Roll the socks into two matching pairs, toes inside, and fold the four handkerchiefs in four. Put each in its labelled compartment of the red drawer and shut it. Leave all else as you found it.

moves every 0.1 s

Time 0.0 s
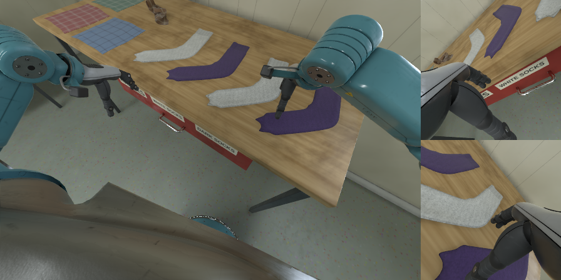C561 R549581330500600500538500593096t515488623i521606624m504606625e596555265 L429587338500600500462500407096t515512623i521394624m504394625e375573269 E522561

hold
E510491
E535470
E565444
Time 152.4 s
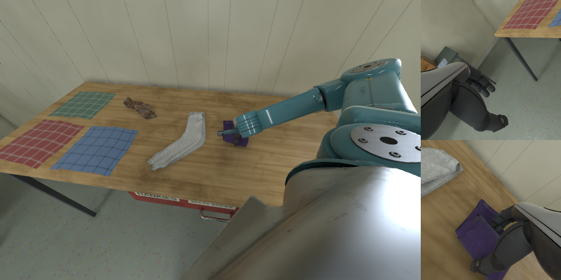C548 R526623368501600510510490599071t515505625i521590626m504591625e588544332 L353591242500600500588500453050t515486624i521421625m504421625e386540158 E455548

R500501499499500501500t501518499i500486500m500491500
R500501499498500501500t502534495i500476498m500487498
R500501499498500500500t502537492i500474497m500484498
R500501499t502526492i500479495m500484498
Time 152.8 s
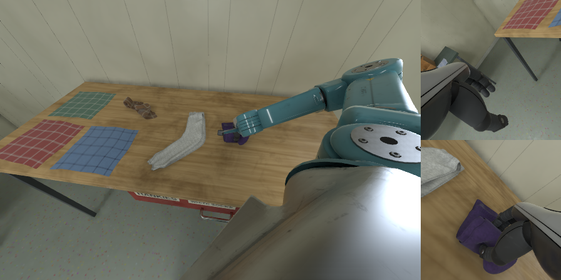C548 R526623367501600508510492599020t517537620i521568624m505576623e588544332 L353591242500600500588500453050t515486624i521421625m504421625e386540158 E455548

R500501499499500500500t501510496i500489497m500490499
R500501498t499496502i500498500m500497501
R500501498499500500500t498480505i500509502m500506502
Rt498482504i500508502m500504502
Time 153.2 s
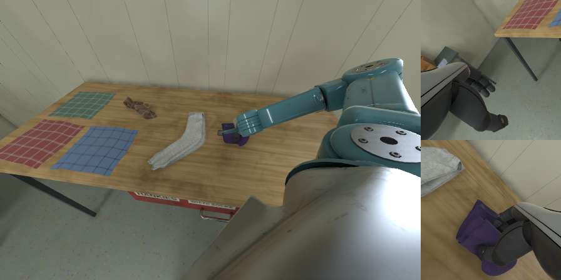C548 R526623366501600507510493599030t516528623i521571625m505574625e588544332 L353591242500600500588500453050t515486624i521421625m504421625e386540158 E455548

R500501498499500500500t498484502m500501501
R500501498t499497501m499501501
R500501498499500500500t500502500i500497500m500496500
R500501498t501513498i500493499m500497499
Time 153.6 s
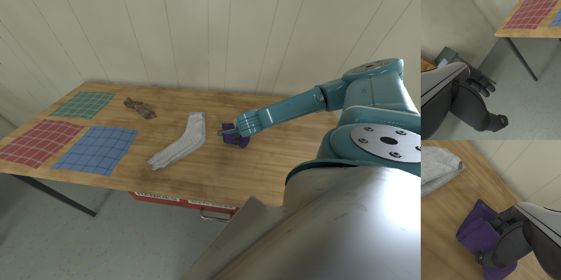C548 R526623366501600506510494599038t515521624i521573626m504574625e588543332 L353591242500600500588500453050t515486624i521421625m504421625e386540158 E455548

R500501498499500500500t502524494i500485497m500493498
R500501498t503534488i499478493m500489497
Rt504531487i499479493m500488497
Rt503521491i499483494
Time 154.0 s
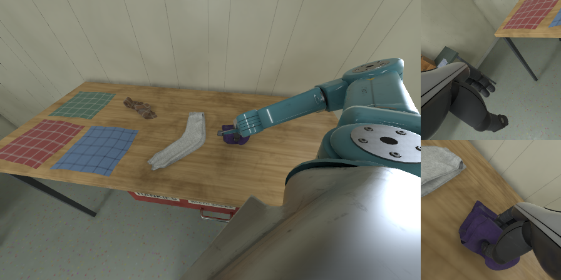C548 R526623365501600505510495599010t516540620i521564624m504567623e588543332 L353591242500600500588500453050t515486624i521421625m504421625e386540158 E455548

Rt502515495i500486496m500494499
Rt501509498i500490498m500496500
Rt500504499i500493498m500497500
Rt500503500i499494499m500497500
Rt500501500i500496499m500498500
R500501500t500501500
Rt499500500i500498500m500499500
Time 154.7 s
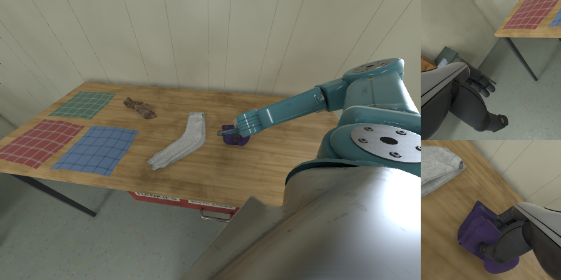C548 R526623365501600505510495599015t516535623i521564625m504566625e588543332 L353591242500600500588500453050t515486624i521421625m504421625e386540158 E455548

hold
Rt500499500i500499500
R499500501501500500500t500496501m500499501
R499499501t500500501m500500501
R499499501501500500500t500507499i500495499m500499500
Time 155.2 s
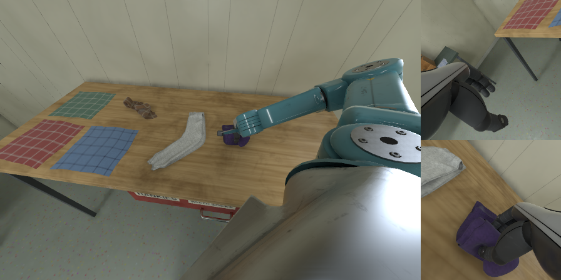C548 R526623365501600506510494599020t515530624i521564625m504566625e588543332 L353591242500600500588500453050t515486624i521421625m504421625e386540158 E455548

Rt501514496i499492498m500497498
hold
Rt500506498i500495499m500498499
Rt500503499i500497499m500499500
R500500499t500502499
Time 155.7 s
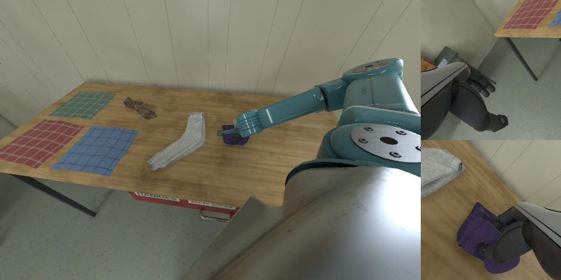C548 R526623365501600507510493599014t515535623i521563625m504565624e588543332 L353591242500600500588500453050t515486624i521421625m504421625e386540158 E455548

R500499495497499501500i500498499
R501496490493499501500t500503500
R501495487491499501500t501505499i500496499
R501495486490499501500t501507499i500495499m500498500
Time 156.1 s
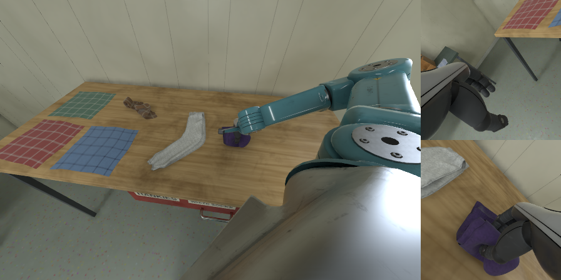C548 R526621361500600499509501600016t515534624i521563625m504566625e590543330 L353591242500600500588500453050t515486624i521421625m504421625e386540158 E455548

R500495486489499501500t501506498
R500494486489499501500t500504499i500497500m500499500
R500495485488498500500t500502500i500498500
R501496485487498500500t500501500
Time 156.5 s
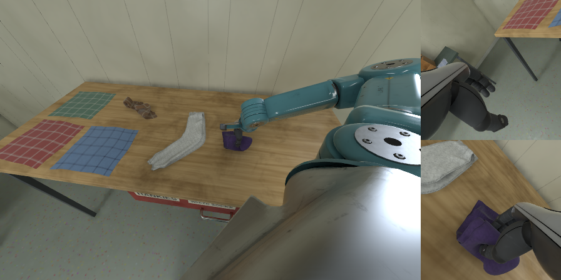C548 R526619354499598482507518598015t515534624i521563625m504565625e593541328 L353591242500600500588500453050t515486624i521421625m504421625e386540158 E455548

R501497487487499501500
R501496490487499501500
R501496495486498501500t500502499i500499499
R500497500485498500500t500501500i500499500
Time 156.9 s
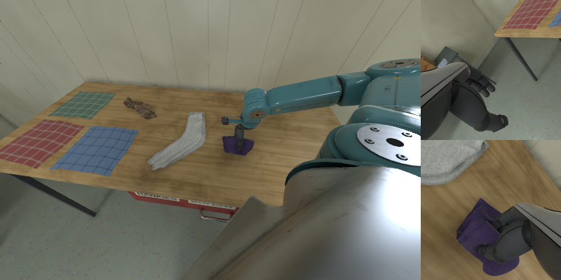C548 R526617349498593463505537593016t515533624i521563625m504565625e594541327 L353591242500600500588500453050t515486624i521421625m504421625e386540158 E455548

R500497503485499500500
R499497504485499500500
R499498504485498500500
R500498504486498500500
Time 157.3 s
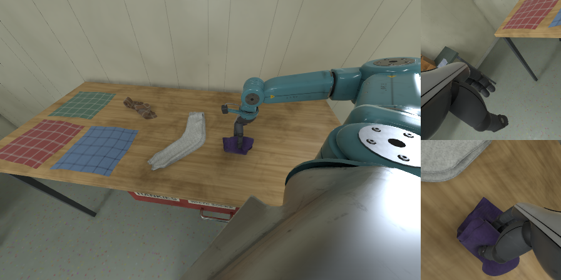C548 R526616350499582443503557582017t515532625i521563626m504565625e591541329 L353591242500600500588500453050t515486624i521421625m504421625e386540158 E455548

R500498505486498500500
R500499506486499501500
R500500505485499500500
R500501505486499500500
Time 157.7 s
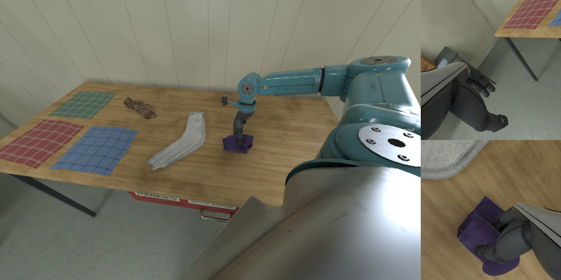C548 R526615351500569427501573569017t515532625i521563626m504565625e586542333 L353591242500600500588500453050t515486624i521421625m504421625e386540158 E455548

R500502505486498500500e484499512
R500503506486498500500
R499503507487499500500
R500505506488499499500
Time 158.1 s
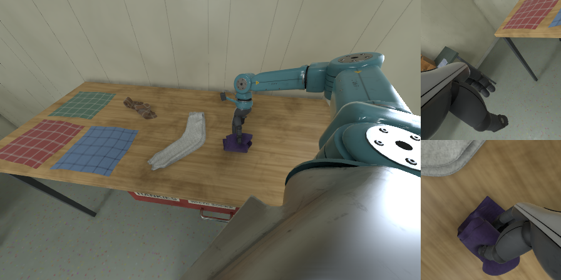C548 R526615353501552415499585552017t515532625i521563626m504565625e579542338 L353591242500600500588500453050t515486624i521421625m504421625e386540158 E455548

R500505506489499499500
R500505506489499499500
R500506506489499500500
R500506506490499500500
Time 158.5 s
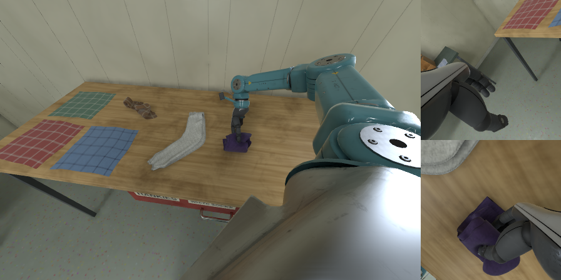C548 R526617356503537407499593537017t515532625i521563626m504565625e569545343 L353591242500600500588500453050t515486624i521421625m504421625e386540158 E455548

R500505506491499499500
R500505506492500499500
R500503503495500500500
R500502501
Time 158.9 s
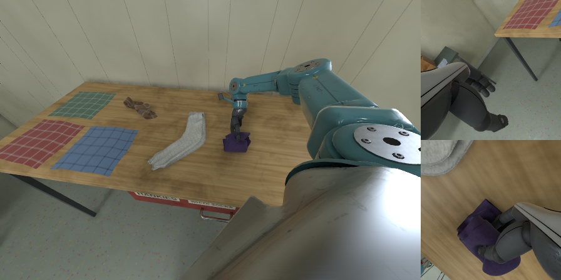C548 R526618358503526404499596526016t515532625i521563626m504563624e562548345 L353591242500600500588500453050t515486624i521421625m504421625e386540158 E455548

R500501500
hold
hold
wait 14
R500501501503500500500
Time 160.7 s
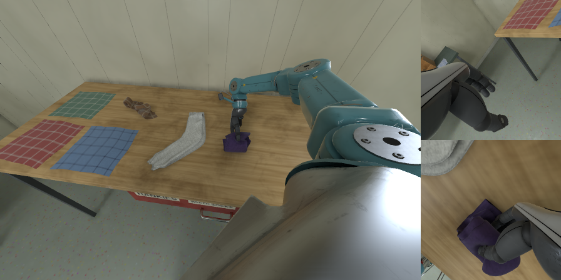C548 R526618358503527404499596527016t515532625i521563626m504563624e562548345 L353591242500600500588500453050t515486624i521421625m504421625e386540158 E455548

R500501502506500500500t500501500i500499500m500502501
R500500502508500500500t500499500i500501500
R500499502509500501500t500498500i500502500
R500499503510500501500t500496499i500503499m500502500
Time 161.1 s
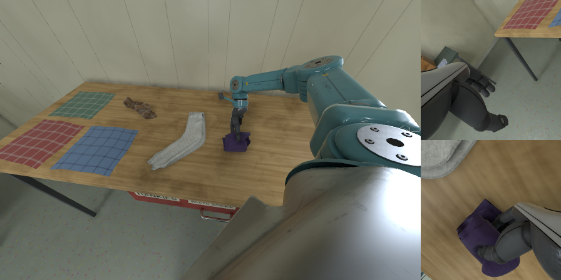C548 R526618359503538408498592538020t515530625i521564626m504565625e566546344 L353591242500600500588500453050t515486624i521421625m504421625e386540158 E455548

R500499503511500501500t500498499i500501499m500501500
R499499504512500501500t500497499i500503500m501503500
R500500504512500500500t500497500i500503500m501504500
R500499504512500500500t500498500
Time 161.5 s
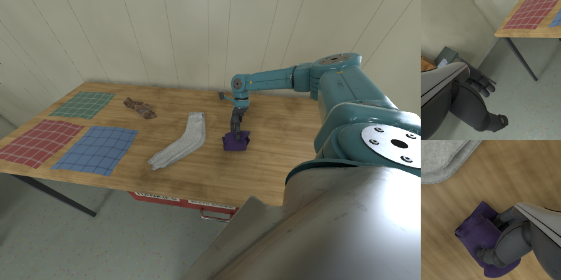C548 R526619361503554416498584554027t515526624i521568625m505568625e572544342 L353591242500600500588500453050t515486624i521421625m504421625e386540158 E455548

R500499503512500501500t500498500i500502500m500504500
R500499503513500501500m500502500
R500500504513500501500t500498500i500502500
R500500505513500501500
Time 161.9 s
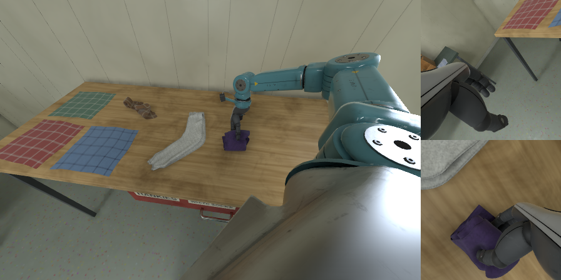C548 R526619363503569428497572569031t515524624i521570625m505571625e578542339 L353591242500600500588500453050t515486624i521421625m504421625e386540158 E455548

R500500505514500501500t500498500i500502500m500501500
R500499506514500500500
R499499507514500500500t500497500i500502500m499502500
R499500507513500501500
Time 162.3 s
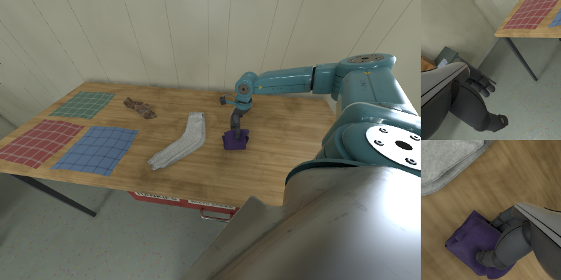C548 R525619366503582443497557582035t515522624i521572625m504572625e583541336 L353591242500600500588500453050t515486624i521421625m504421625e386540158 E455548

R500501506513501501500t500497500i500502500m500502500
R500500505513500501500
R500500504513500501500t500497500i500503500m500503500
R500499502513500500500m500502500
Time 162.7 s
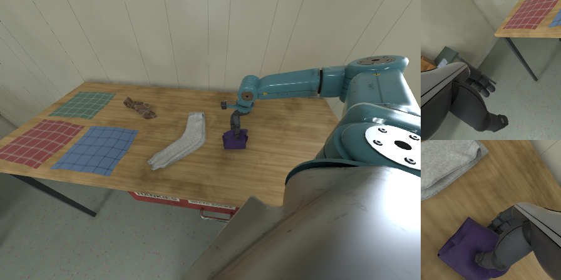C548 R526620369501592460497540592041t515519624i522575625m504575625e587541333 L353591242500600500588500453050t515486624i521421625m504421625e386540158 E455548

R500498500512500500500t500498500i500503500m500503500
R500493498511500501500t500497500i500503500m500503500
R500487498511500501500
R500482498510500501500t500496500i500504500m500504500
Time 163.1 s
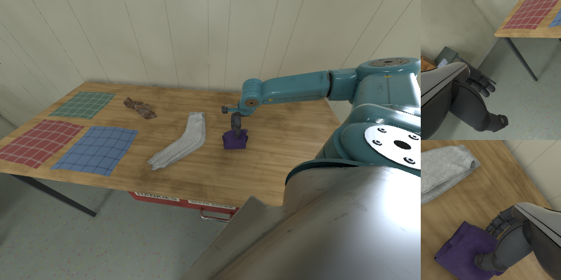C548 R525616369501597476496524597047t515516624i522578625m504578625e591541330 L353591242500600500588500453050t515486624i521421625m504421625e386540158 E455548

R500481498509500500500t500498500i500502500m500502500
R500481498509500500500t500496500i500504500m500504500
R500482499508500500500
R500489499
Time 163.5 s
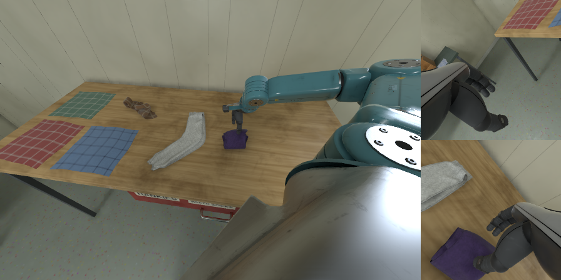C548 R525608369500599489496511599055t515512624i522582625m504582625e594541327 L353591242500600500588500453050t515486624i521421625m504421625e386540158 E455548

R500496500501500500500
hold
hold
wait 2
R496497496501504498500
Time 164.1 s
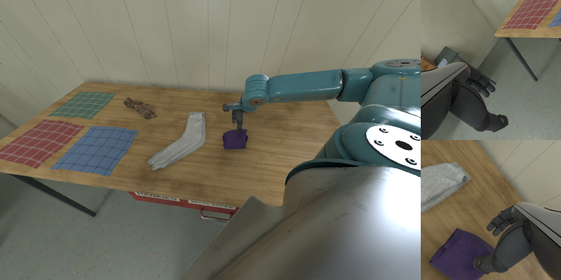C548 R525608369501599489497511599056t515512624i522582625m504582625e594540326 L353591242500600500588500453050t515486624i521421625m504421625e386540158 E455548

R491494491502508497500
R487492488503511496500
R485492487504512495500
R485492487504513494500
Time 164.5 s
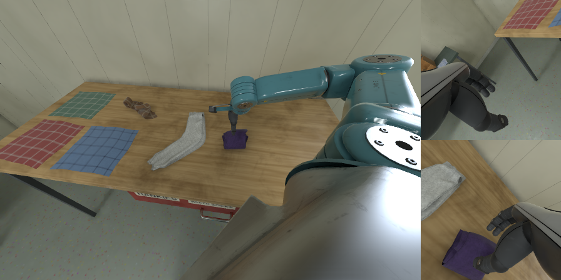C548 R520604364505600493514506599056t515512624i522582625m504582625e587541333 L353591242500600500588500453050t515486624i521421625m504421625e386540158 E455548

R485493486504513494500e466496523
R485494485504514494500
R485494485504515493500
R486496484504516493500
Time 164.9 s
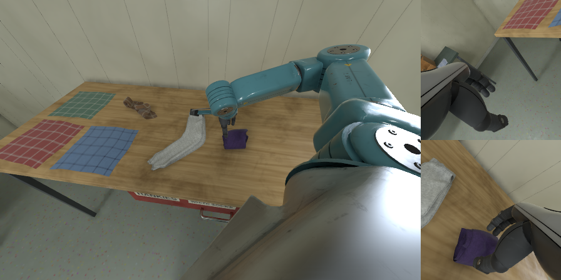C548 R514602358514599497535498594056t515512624i522582625m504582625e572539342 L353591242500600500588500453050t515486624i521421625m504421625e386540158 E455548

R487497485504516493500
R488499486500515491500e455494512
R489501486496514490500e455485509
R489502486494514490500e457483506
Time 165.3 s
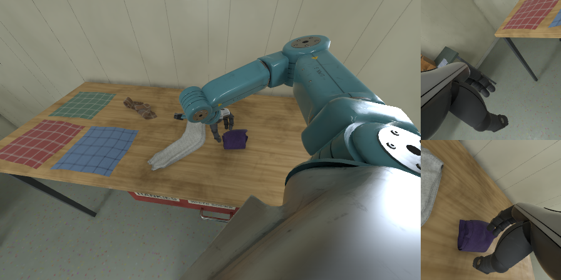C548 R509602351525596492554493584056t515512624i522582625m504582625e553536348 L353591242500600500588500453050t515486624i521421625m504421625e386540158 E455548

R490504487493514489500e459488503
R490505488492513489500e463493501
R491506488492513490500e468498500
R492507488493513490500e469498498
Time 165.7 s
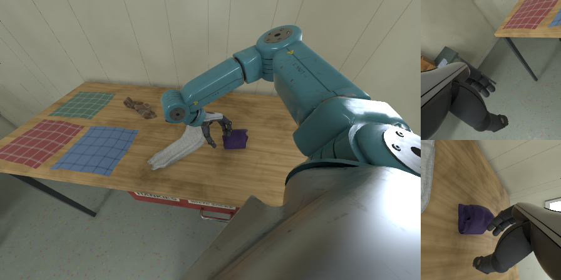C548 R506603345537590476568492572056t515512624i522582625m504582625e537533348 L353591242500600500588500453050t515486624i521421625m504421625e386540158 E455548

R493508489493512490500e471498497
R494509490493512491500e473500496
R495510490494511492500e476502496
R496510491494510492500e477502495
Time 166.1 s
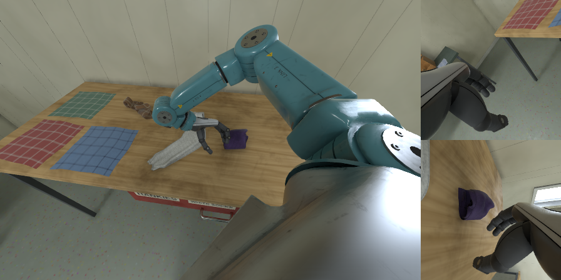C548 R504607340543581461578488561056t515512624i522582625m504582625e525533347 L353591242500600500588500453050t515486624i521421625m504421625e386540158 E455548

R497511492494510493500
R498511493495509493500
R499510494496508494500
R499506496
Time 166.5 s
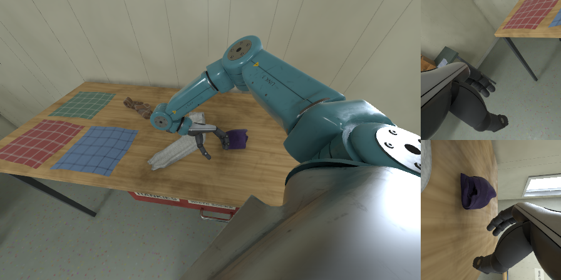C548 R503611337545574449584484551056t515512624i522582625m504582625e519537345 L353591242500600500588500453050t515486624i521421625m504421625e386540158 E455548

hold
R500500500500500500500
hold
hold
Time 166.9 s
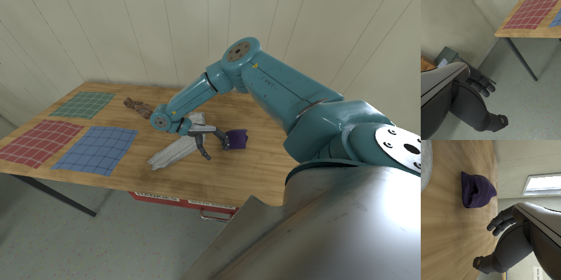C548 R503611337545574449585484551056t515512624i522582625m504582625e518538345 L353591242500600500588500453050t515486624i521421625m504421625e386540158 E455548

B501501500
B506505498
B517513494
B528522490
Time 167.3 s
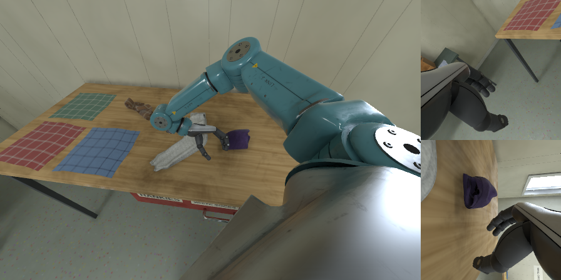C548 R502611337544574449585484551056t515512624i522582625m504582625e519538345 L353591242500600500588500453050t515486624i521421625m504421625e387540157 E455548

B537530488
B542534486
B544534485
B541532486
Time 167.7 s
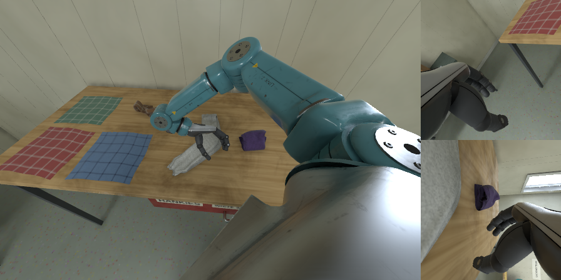C548 R503611337545574449584484551056t515512624i522582625m504582625e521538345 L353591242500600500588500453050t515486624i521421625m504421625e389540157 E455548

B535527489
B525520492
B514511495
hold
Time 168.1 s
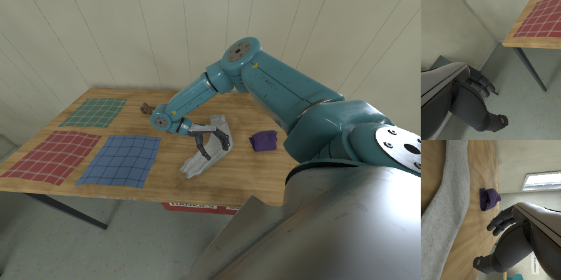C548 R503611337545574449584484551056t515512624i522582625m504582625e519538345 L353591242501600500588499453050t515486624i521421625m504421625e386540158 E455548

hold
hold
hold
hold
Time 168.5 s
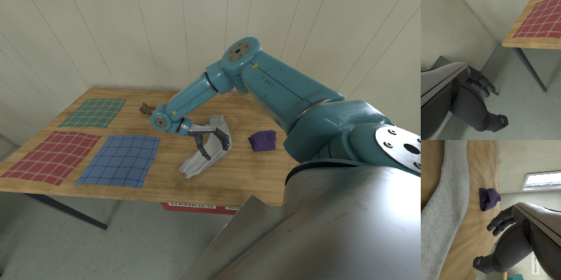C548 R503611337545574449584484551056t515512624i522582625m504582625e519538345 L353591242500600500588500453050t515486624i521421625m504421625e386540158 E455548

hold
hold
E506500
E527503
E551506
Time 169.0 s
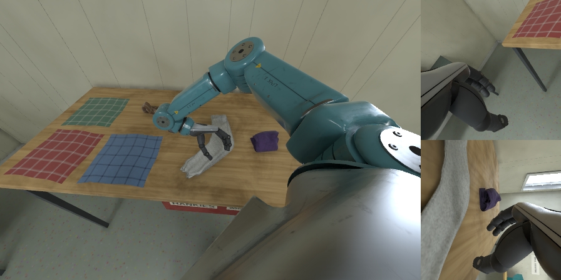C548 R506611337543574448586484548056t515512624i522582625m504582625e522538345 L354591247500600500586500450050t515486624i521421625m504421625e383540162 E457548

E565508
E557507
hold
hold
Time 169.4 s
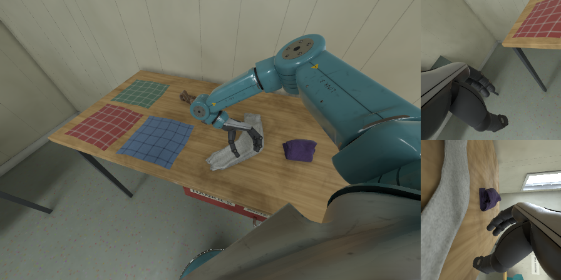C550 R531611332529574439595484526056t515512624i522582625m504582625e549538335 L362590282500600500572500430050t515486624i521421625m504421625e370540191 E471550

hold
hold
hold
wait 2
R495501500504499502500
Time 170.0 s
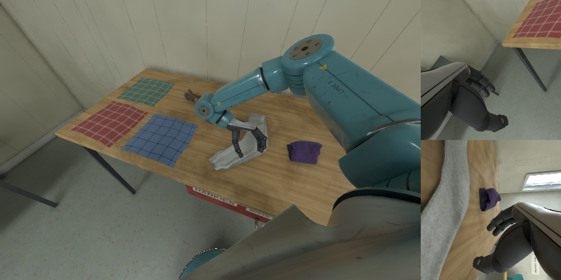C550 R533611331528574439596484524056t515512624i522582625m504582625e550538335 L362590284500600500571500429050t515486624i521421625m504421625e369539194 E472550

R489502499508497504500t501501500i500499500m500499500
R484502499510496506500
R483502499512495507500t500502500i500498500m500498500
R482503499513495508500t500505500i499498500
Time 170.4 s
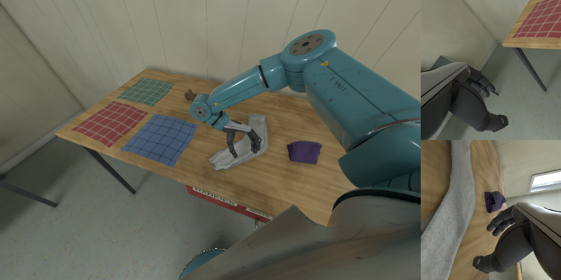C550 R527612331525584451595488528054t515513624i522581625m504581625e549535334 L362590284500600500571500429050t515486624i521421625m504421625e369539194 E472550

R481503498514495508500t500502500m500498500
R480504498514495508500t500505500i500497500
R480504498514495508500t500500501i500498500m500498500
R480504499514495508500t500504500i500497500
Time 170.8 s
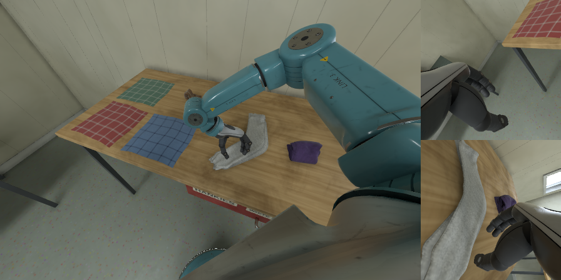C550 R518614331517594472594492533047t515517624i521578625m504580625e547533334 L362590284500600500571500429050t515486624i521421625m504421625e369539194 E472550

R480504499514494508500t500499500i500499500m500498500
R482504498514494508500
R483503498513495507500t500499500
R485503499511496506500m500499500
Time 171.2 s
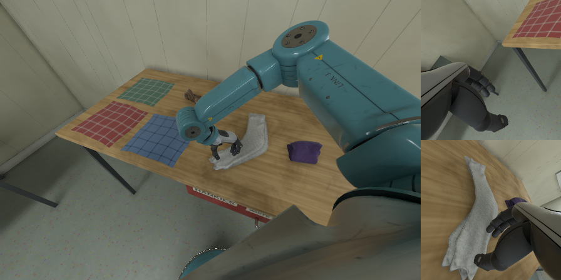C550 R510616332508599493592495539046t515516624i521577625m504578625e542532334 L362590284500600500571500429050t515486624i521421625m504421625e369539194 E472550

R488503499509497505500
R493502499505498504500
hold
hold
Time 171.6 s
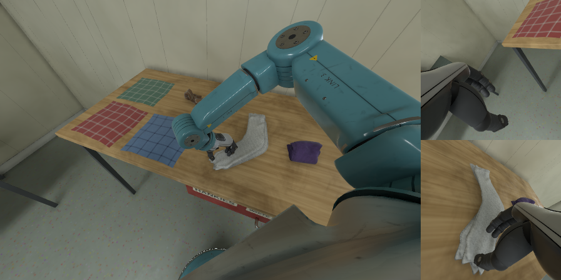C550 R506617332503600501591497542046t515516624i521577625m504577625e540532334 L362590284500600500571500429050t515486624i521421625m504421625e369539194 E472550

hold
hold
hold
R501500501
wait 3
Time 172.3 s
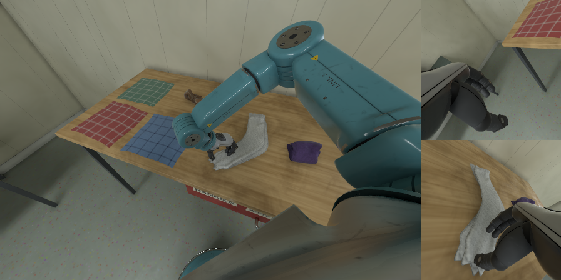C550 R507617332503600501591497542046t515516624i521577625m504577625e541532334 L362590284500600500571500429050t515486624i521421625m504421625e369539194 E472550

R501504499
R501508499
R501510500e494503499
R501510500e497503500
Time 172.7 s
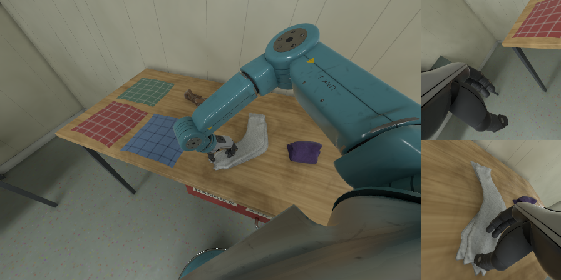C550 R507620332503600501591497542046t515516624i521577625m504577625e540533334 L362590284500600500571500429050t515486624i521421625m504421625e369540194 E472550

R501509499
R502510499
R501510500
R501509500
